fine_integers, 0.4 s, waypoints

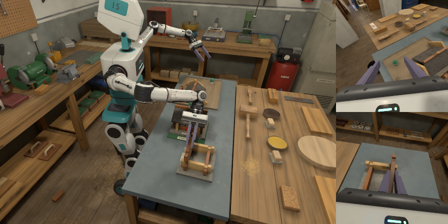R 500 -486 118, -12 -66 -74, -99 17 1, 15. L 594 470 206, 64 -44 -62, -57 -82 0, 89. Base. Camera 481 -1260 881, -10 80 -59, 99 12 1
50019,-48593,11765,16128,-19142,6162,1504,59443,47013,20613,24985,-7804,12075,8875,0,0,0

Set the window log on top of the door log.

49992,-48521,10945,16165,-19140,6178,21,59446,47024,20606,24986,-7804,12075,8875,-1,-1,0
